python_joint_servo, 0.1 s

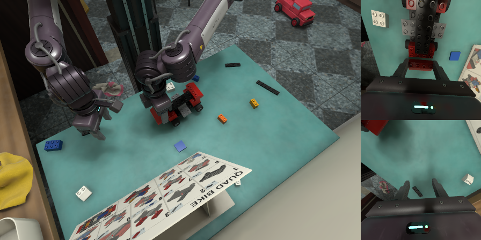R joints -45 -7 17 121 -26 -74 -44, 203 -275 96, 0 0 -100, 78 -62 0, 60. L joints 13 1 -67 79 -59 -76 -149, 235 -98 67, 1 0 -100, 100 -5 1, 63. Torso joints 880. Base. Camera 567 -214 644, -41 24 -88, 54 84 -2
right.servo_j([-0.780, -0.125, 0.297, 2.104, -0.455, -1.297, -0.760])
right.gripper.move(0.060)
left.servo_j([0.233, 0.026, -1.163, 1.374, -1.027, -1.319, -2.597])
left.gripper.move(0.063)
torso.move(0.880)
base.move(0.000, 0.000, 0.000)

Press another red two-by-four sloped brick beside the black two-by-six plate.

right.servo_j([-0.782, -0.126, 0.298, 2.105, -0.455, -1.295, -0.761])
right.gripper.move(0.059)
left.servo_j([0.213, 0.019, -1.135, 1.394, -1.060, -1.349, -2.587])
left.gripper.move(0.052)
